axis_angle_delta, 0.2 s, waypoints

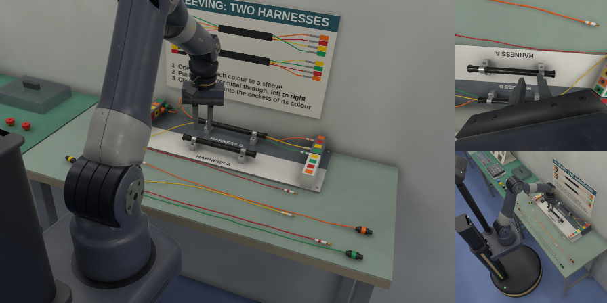R 523 59 96, 0 -1 -100, -45 89 -1, 25. Base. Camera -381 -430 691, 76 34 -55, 44 -89 6

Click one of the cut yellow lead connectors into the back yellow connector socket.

position: -2.9 5.7 0.1; rotation: 0.03 0.01 -1.00 15.0
base: 0.0 0.0 0.0
